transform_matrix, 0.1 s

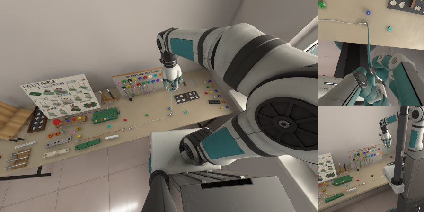R 390 72 356, -10 -17 -98, -54 -82 19, 24, tips 0 28 100, 16 -5 146, 10 12 147, -11 11 146, -15 -5 146. Base. Camera 6 182 837, 48 -4 -88, -8 -100 0
matrix: 0.834 -0.542 -0.100 0.390 -0.551 -0.818 -0.166 0.072 0.008 0.194 -0.981 0.356; gripper: 0.024; thumb: 0.000 0.028 0.100; index: 0.016 -0.005 0.146; middle: 0.010 0.012 0.147; ring: -0.011 0.011 0.146; little: -0.015 -0.005 0.146
base: 0.000 0.000 0.000

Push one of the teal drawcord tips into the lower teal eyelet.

matrix: 0.945 -0.324 -0.032 0.419 -0.325 -0.936 -0.135 0.094 0.013 0.138 -0.990 0.355; gripper: 0.009; thumb: 0.000 0.028 0.101; middle: -0.002 0.011 0.142; ring: 0.001 0.010 0.142; little: -0.016 -0.005 0.146
